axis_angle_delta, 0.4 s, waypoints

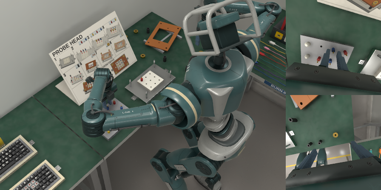R 301 -340 140, 1 1 -100, 0 -100 -1, 110. L 412 271 55, -1 0 -100, 1 -100 0, 22. Base. Camera -385 871 1357, 43 -45 -78, -74 -68 -1

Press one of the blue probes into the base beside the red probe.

right position: 0.0 0.0 0.0
left position: -0.1 0.1 -1.1
base: 0.0 0.0 0.0
